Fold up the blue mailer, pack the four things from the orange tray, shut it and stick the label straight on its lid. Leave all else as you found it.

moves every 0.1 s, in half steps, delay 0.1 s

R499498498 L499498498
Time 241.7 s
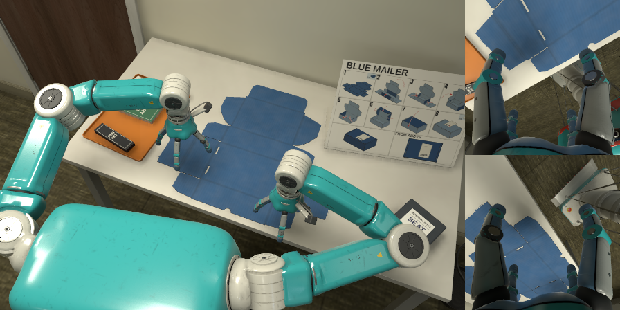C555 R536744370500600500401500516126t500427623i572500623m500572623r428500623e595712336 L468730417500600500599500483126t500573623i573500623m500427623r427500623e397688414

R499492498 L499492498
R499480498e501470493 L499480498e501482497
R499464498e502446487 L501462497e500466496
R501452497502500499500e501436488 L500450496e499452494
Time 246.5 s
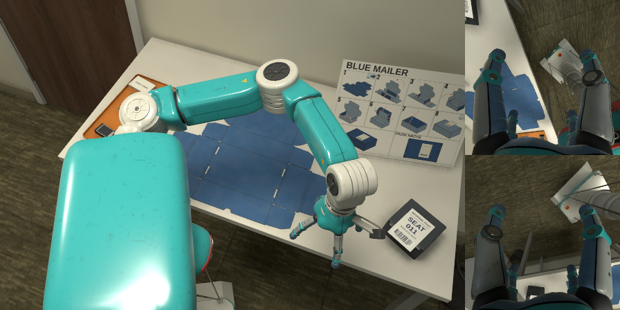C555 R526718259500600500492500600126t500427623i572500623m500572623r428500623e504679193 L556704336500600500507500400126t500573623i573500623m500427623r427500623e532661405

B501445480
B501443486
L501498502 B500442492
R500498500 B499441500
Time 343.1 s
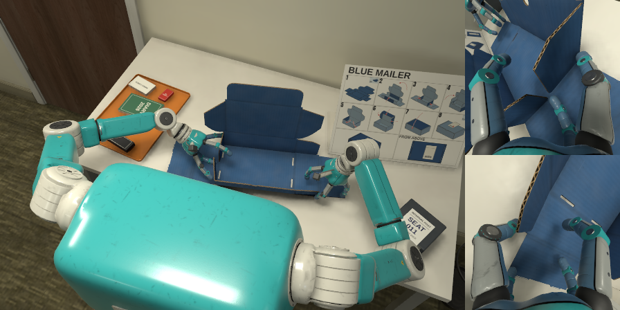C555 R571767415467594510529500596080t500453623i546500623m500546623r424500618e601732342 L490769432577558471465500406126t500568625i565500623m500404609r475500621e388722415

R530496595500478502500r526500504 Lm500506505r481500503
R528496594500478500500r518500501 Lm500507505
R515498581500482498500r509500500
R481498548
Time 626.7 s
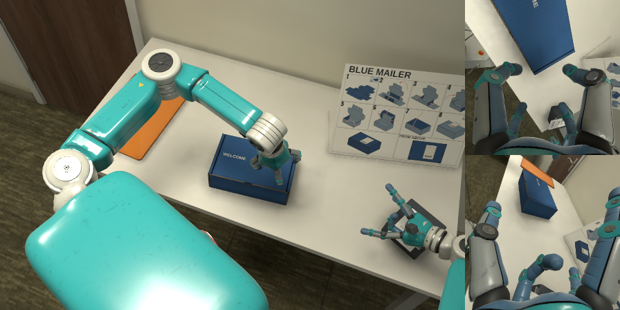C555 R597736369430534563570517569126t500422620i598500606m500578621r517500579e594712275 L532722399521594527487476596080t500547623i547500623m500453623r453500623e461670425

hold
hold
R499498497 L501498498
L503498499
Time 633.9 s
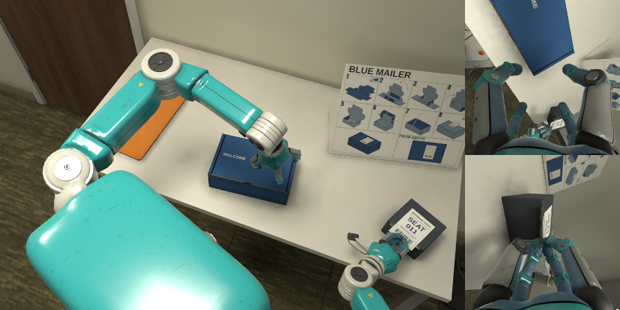C555 R614757358573527563560432458000t500495622i506500622m500506622r494500623e590720257 L532723399521594527487476596080t500547623i547500623m500453623r453500623e461670425

R474492480m500462461r538500458
R480482483
R487472486t500525479i466500466m500464465r537500461
R488466489t500520485i472500476m500470475r531500473
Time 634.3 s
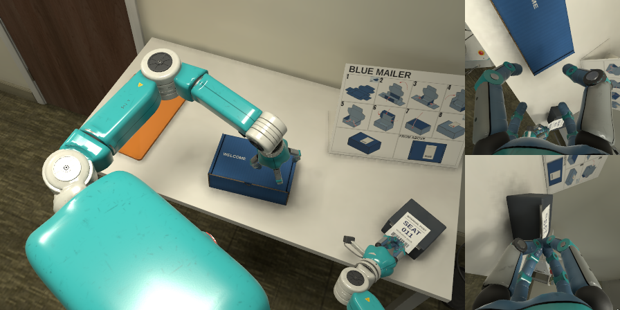C555 R610753355573528563561432459000t500495622i506500622m500505622r494500623e590719254 L532722399521594527487476596080t500547623i547500623m500453623r453500623e461670425

R488462489499500502500t500519486i473501478m500471476r530500474e510474494
R489444492493500510500e519454499
R490428493485500519500r531500473e525436500
R490418493481500524500t500521484i471501475m500469473r532500470e525426504
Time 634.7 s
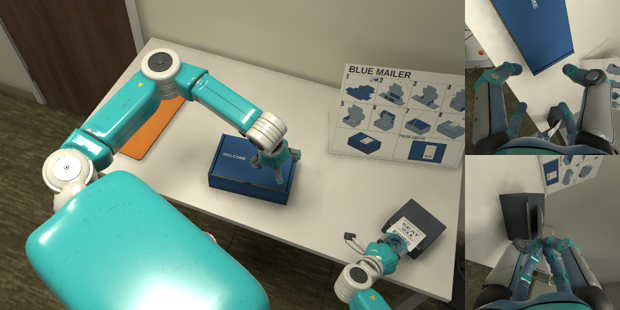C555 R607741353569539560567435464000t500495622i506500622m500506622r494500623e594710253 L532722399521594527487476596080t500547623i547500623m500453623r453500623e461670425

R490420493481502524500e521428507
R493448496487500516500t500519486i473501478m500471476r531500473
R496482498495500506500
Rr531500472
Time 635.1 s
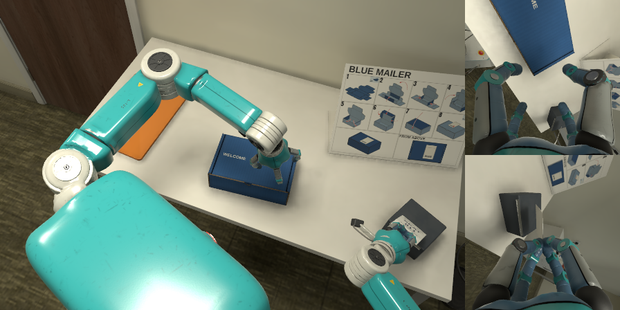C555 R606733352566550557573439470000t500495622i506500622m500506622r494500623e597699254 L532722399521594527487476596080t500547623i547500623m500453623r453500623e461670425

hold
hold
B506500500
B514500500
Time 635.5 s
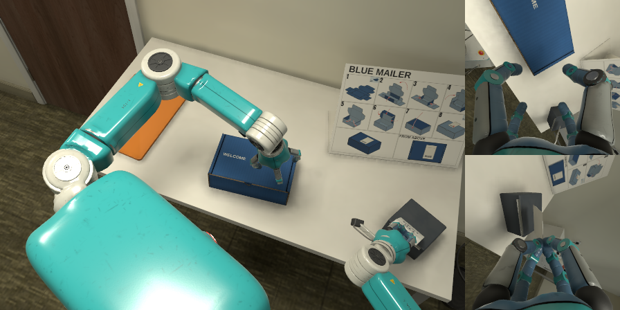C555 R607732353566550557573439469000t500495622i506500622m500506622r494500623e598700255 L533722399522594527487475596080t500547623i547500623m500453623r453500623e462670426

B515500500
Rm500471477r532500471 B508500500
hold
hold
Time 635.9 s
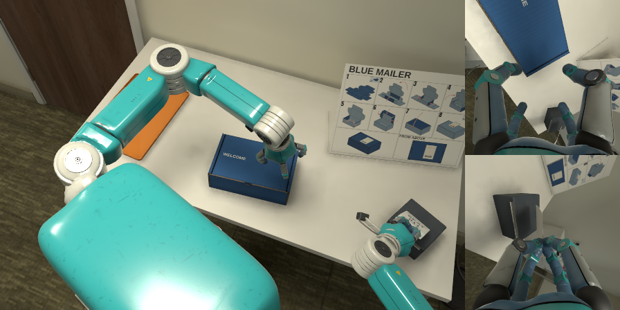C555 R609732355566550557573439469000t500495622i506500622m500506623r494500623e600700257 L535722401521594527487475596080t500547623i547500623m500453623r453500623e465670429

hold
hold
hold
Rr532500470
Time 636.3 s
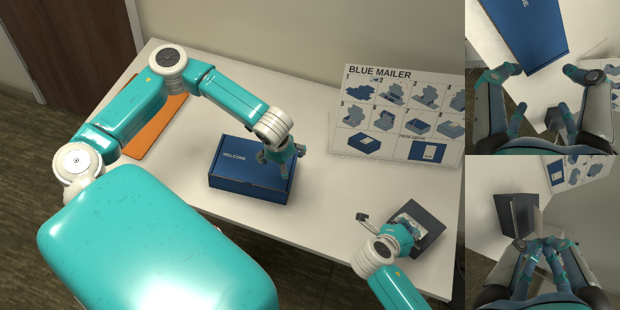C555 R610733356566550556573439469000t500495622i506500622m500506623r494500623e600700257 L535722402521594527487476596080t500547623i547500623m500453623r453500623e465670429

hold
hold
B500500500 E504501
Rt500519487i474501479r533500469 E521502
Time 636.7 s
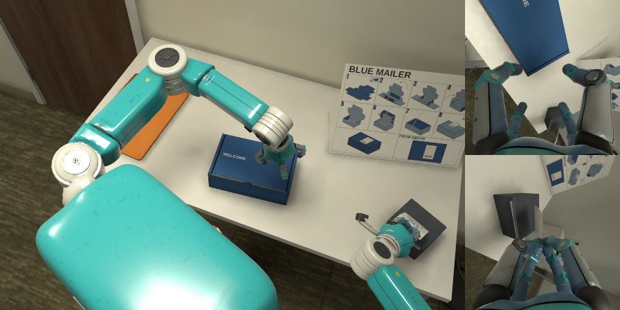C555 R610733356566550556573439469000t500495622i506500622m500506623r494500623e600700257 L535722402521594527487476596080t500547623i547500623m500453623r453500623e465670429

E552505
E585508
E610511
E619512
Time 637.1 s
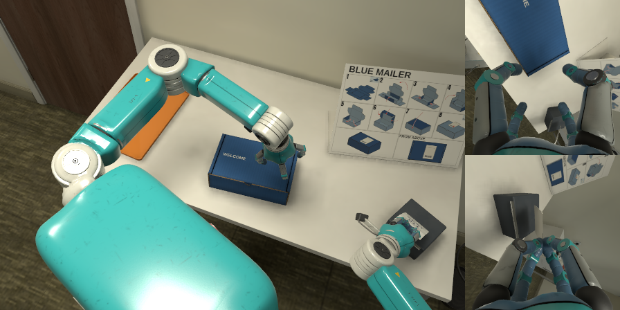C555 R610733356566550556573439469000t500494622i506500622m500506623r494500623e600700257 L535722402521594527487476596080t500547623i547500623m500453623r453500623e465670429

Rr533500467 E608511
Ri475500479m500472477r532500467 E580508
Rt500518486
Ri476500480m500473478
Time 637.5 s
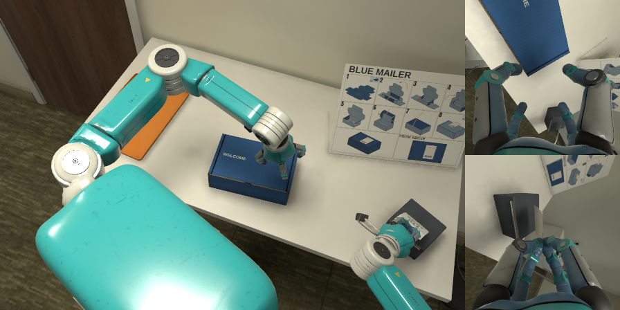C555 R610733356566550556573439469000t500495622i506500622m500506623r494500622e600700257 L535722402521594527487476596080t500547623i547500623m500453623r453500623e465670429

Rt500517486
Rm500474478r531500468
Rt500516487i477500481
Rm500475478
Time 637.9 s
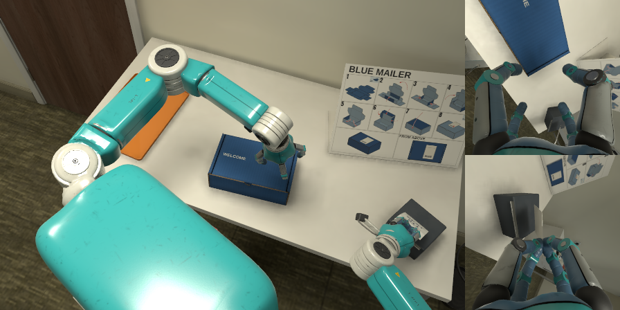C555 R610733356566550556573439469000t500494621i506500621m500506622r494500622e600700257 L535722402521594527487476596080t500547623i547500623m500453623r453500623e465670429

Rt500515488i478500482m500475479r530500468
R487496510495498504500t500516488i477500482r531500468 L496498506500498500500t500495500i495500500m500505500r505500500
R461494533486492514500 L489498520498494501500
R442494549480488521500t500516489m500474480r532500468 L485498532498492501500t500495500i495500500m500505500r505500500
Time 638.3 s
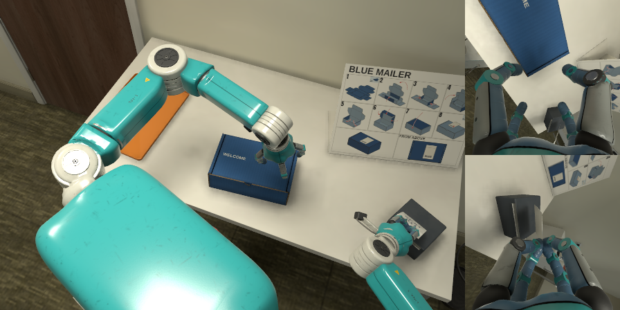C555 R604733360560558555578442476000t500494621i506500621m500506622r494500621e601700262 L534722405520594527484476596072t500543623i543500623m500457623r457500623e463670430

R434494555477486524500t500517489i476500482e506494579 L482498535496492501500t500497500i495500500m500505500r505500500
R433492553477486524500m500473480r533500468e504490580 L482500535496490501500t500490499i485500498m500515498r515500498
R433492553480486521500t500516489i477500482m500474480r532500468e498496581 L483504537498490501500t500497500i496500500m500504500r504500500
R430494552485486517500t500517488i476500482m500473479r533500467e494500576 L481508538498490501500t500501500i502500500m500498500r498500500
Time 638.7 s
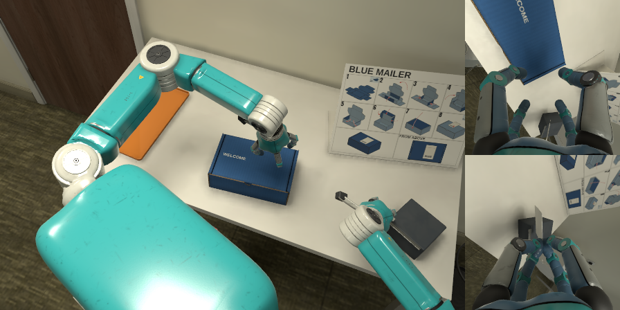C555 R591732370546573551587451492000t500494621i506500621m500506622r494500621e601699279 L531723412518595526479478595057t500536623i534500622m500466622r466500622e458671433

R429494548490486513500e490502571 L481508540496490501500
R427494544496486510500e486506566 L481510538496490501500
R427494544499488507500t500518489i475501482m499472480r534500467e484508562 L481510538496488501500
R427496544501488504500e480508562 L481510538499488503500
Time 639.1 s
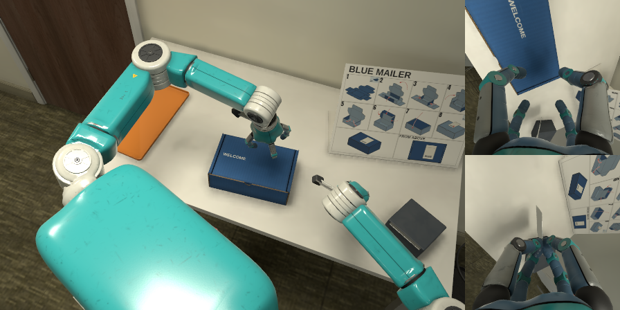C555 R574732381534579551591458504000t500494622i506500622m500506622r494500622e598700294 L526726422514596525470481593067t500540623i540500623m500460623r460500623e453673436

R427496544504486500500 L481510540499490503500
R427496544509486496500 L481510540496490501500
R427496544513486490500t500518487m499472478r535500465 L481510538496490501500
R428496546516486487500 L481510538498490501500
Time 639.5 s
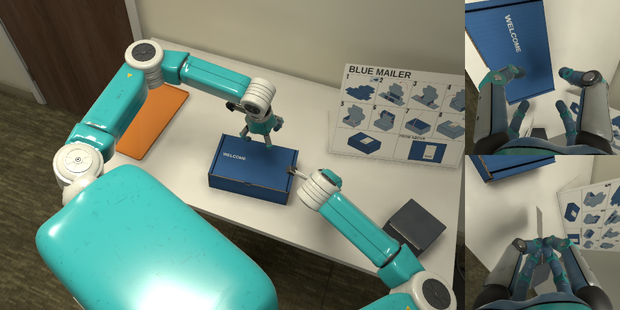C555 R558731391532573560588453510000t500494622i506500622m500506623r494500622e593702306 L522729430511597523464482591067t500540623i540500623m500460623r460500623e448674438

R428496546518486486500e468508554 L481510538498490501500
R427496549516484487500 L481510540496490501500
R427496549513484490500 L481510540496488501500
R424494552510484494500 L481510540496488501500
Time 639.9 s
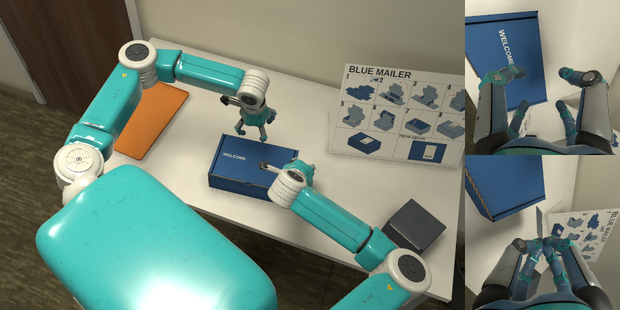C555 R544731401530564570583446514000t500494622i506500622m500506623r494500622e585704318 L519732438509597522457484589067t500540623i540500623m500460623r460500623e443676440

R419496556503484497500e452498558 L481508540498490501500
R417494557498484501500e447488560 L481510538498490501500
R415494558497482503500e443488557 L479510539496490501500
R432494545499486503500 L485508532498492501500
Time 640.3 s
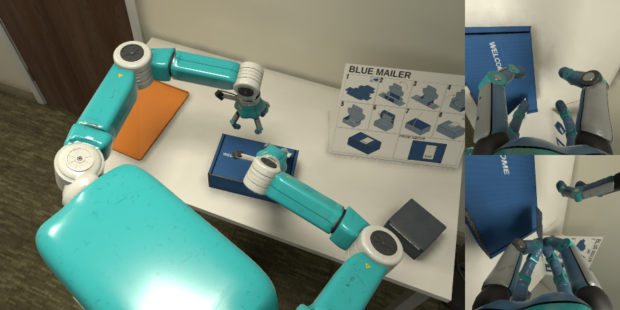C555 R524730414521564574580446525000t500494622i506500622m500506623r494500622e573703330 L514735448506598520450486585067t500540623i540500623m500460623r460500623e439678441

R463496521 L491502514500496500500
R491496504500498500500m499472478r535500464 L498498501
Rm499472478
Rm499472478
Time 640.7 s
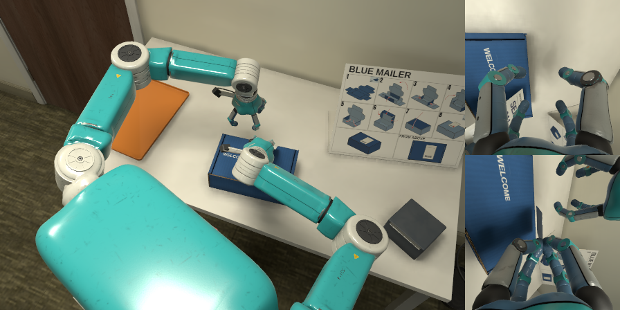C555 R522730416519564574580446526000t500494622i506500622m500506623r494500622e570703333 L514735449506598520449485585067t500540623i540500623m500460623r460500623e439678441

Rm499472478
R499500498
R499520498 L510500494
R499544498 L522506489502500499500
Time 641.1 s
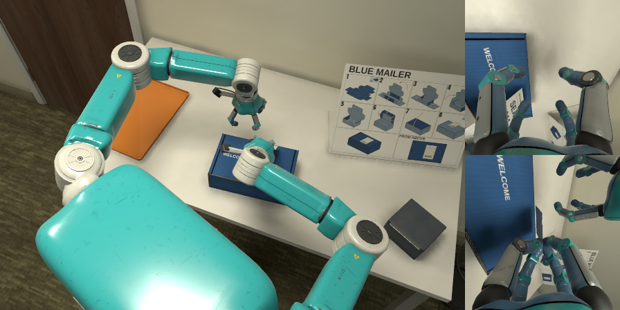C555 R522732416519564574580446526000t500494622i506500622m500506623r494500622e570704333 L514735449506598520449485585067t500540623i540500623m500460623r460500623e440678441

R500552494 L530510488
R497546488e500524489 L532508487504500499500
R494538485 L530508488
R494534485 L529508486504500499500
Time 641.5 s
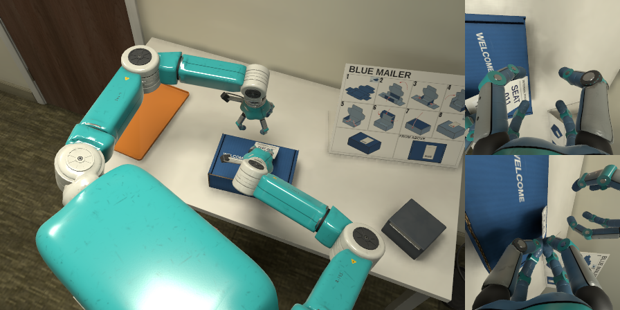C555 R522743414519564574580446526000t500494622i506500622m500506623r494500622e570710331 L522738446506597522449484585067t500540623i540500623m500460623r460500623e446680439

R495530487 L529508486
R497524488 L530508488504500500500
R496520491t499518488i476500482m499472478r535500463 L530508488
R497518493m499472478 L528508489502500499500
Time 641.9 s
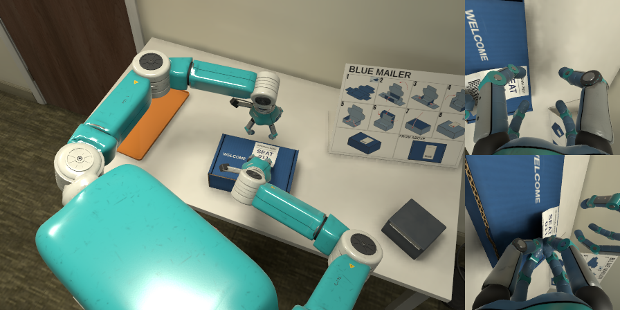C555 R521749412519564574580446526000t500494622i506500622m500506623r494500622e569714329 L529741444506597524449482584067t500540623i540500623m500460623r460500623e453682436

R498512494m499472478 L517504493
Rm499472479 L505500496
Rm499472479 L499496496502500499500
Rm499472479
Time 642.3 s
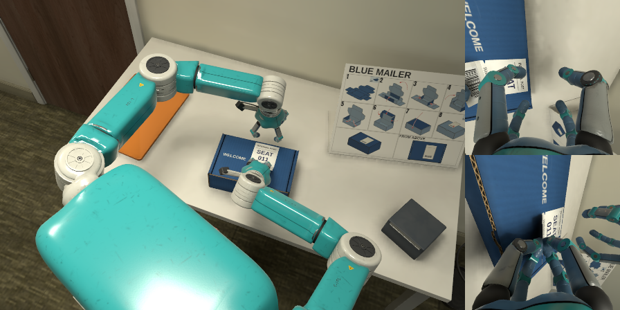C555 R521750412519564574580446526000t500494622i506500622m500506623r494500622e569715328 L530741443506597525449481584067t500540623i540500623m500460623r460500623e455683435

Rm499472479
R499494498m499472478
R500478504i476500483m499472478
R502460510m499472478e503472514
